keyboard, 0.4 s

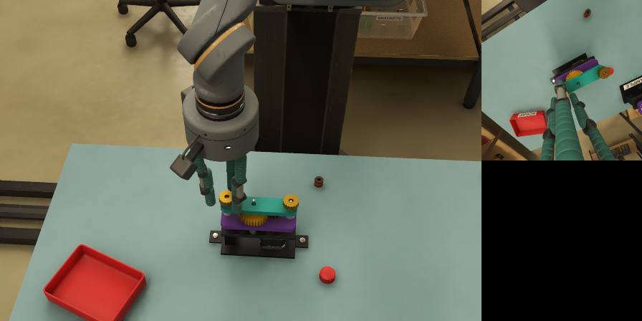R -38 735 559, 0 100 1, 98 0 17, 35. Base. Camera 857, -2 76 65, 100 2 0

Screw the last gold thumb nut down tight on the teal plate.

> q48
